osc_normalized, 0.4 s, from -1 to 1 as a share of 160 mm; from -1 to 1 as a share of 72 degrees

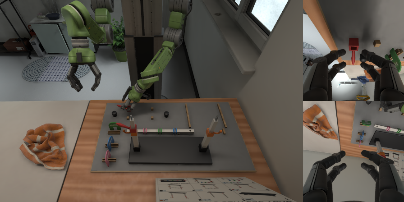R 529 -195 335, 47 -1 -88, -16 98 -10, 38, tips 18 -27 147, 18 27 147, -18 27 147, -18 -27 146. L 395 -90 65, 0 -57 -82, 100 1 0, 38, tips 19 27 146, 18 -27 146, -18 -27 147, -18 27 147. Base. Camera 999 80 786, -66 -2 -75, -2 100 -2

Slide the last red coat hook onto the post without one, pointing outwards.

[0.000, 0.000, 0.000, 0.000, 0.000, 0.000, 0.40, 0.000, 0.000, 0.000, 0.000, 0.000, 0.000, 0.000, 0.000, 0.000, 0.000, 0.000, 0.000, 0.005, -0.001, -0.133, 0.000, 0.000, 0.000, 0.56, 0.000, -0.032, -0.006, 0.000, 0.052, -0.012, 0.000, 0.054, -0.013, 0.000, -0.051, -0.009, 0.000, 0.000, 0.000]
